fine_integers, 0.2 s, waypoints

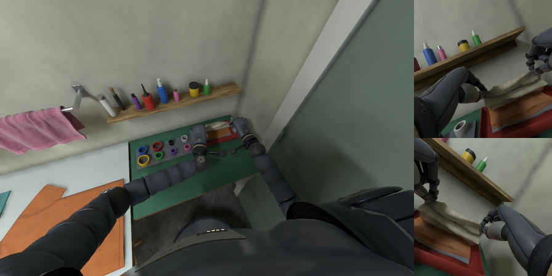R 587 -256 91, 76 13 -64, 64 4 77, 0, tips 16 53 122, 16 67 125, 6 45 64, -10 43 56, -22 42 51. L 583 -109 98, 75 -27 -61, -64 -5 -77, 0, tips 15 -41 126, 16 -53 126, 6 -45 63, -10 -43 56, -22 -42 51. Base. Camera 122 -17 653, 58 -14 -81, -23 -97 0
58704,-25616,9107,16451,18149,8996,0,1609,5274,12228,1622,6661,12477,609,4498,6376,-984,4269,5564,-2182,4156,5066,58321,-10885,9799,-16954,18367,-10946,0,1484,-4100,12591,1622,-5336,12611,648,-4474,6299,-1021,-4322,5594,-2201,-4187,5052,0,0,0

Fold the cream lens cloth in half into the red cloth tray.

57721,-25710,8609,16818,18521,8570,26,1732,6668,11549,1798,4902,11885,616,4447,6350,-986,4264,5553,-2146,4156,5069,57431,-11014,9207,-17453,18695,-10624,2,1557,-5593,12117,1843,-3850,12094,649,-4426,6337,-1072,-4271,5561,-2150,-4157,5070,-2,0,-3
